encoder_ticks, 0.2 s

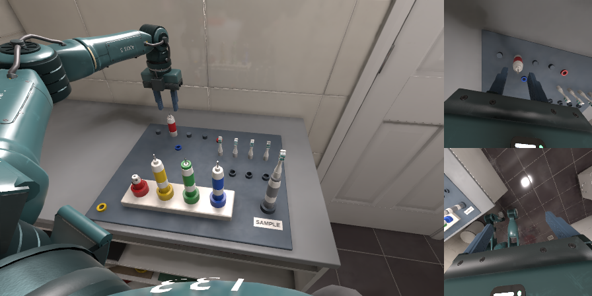R joints -19 137 37 103 -45 89 -145, 395 -271 341, 0 0 -100, 0 -100 0, 110. L joints 98 55 -103 56 -82 87 -159, 544 488 130, 1 0 -100, 34 -94 0, 42. Torso joints 351. Base. Head 29 42. Camera 102 40 486, 65 36 -67, 48 -88 0
1833,3604,2467,3216,1530,3055,400,110,3165,2671,872,2685,1110,3037,234,42,351,0,0,2048,2374,2528

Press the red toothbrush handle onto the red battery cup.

1833,3605,2467,3213,1532,3058,399,110,3141,2669,847,2685,1125,2992,233,42,350,0,0,2048,2373,2528
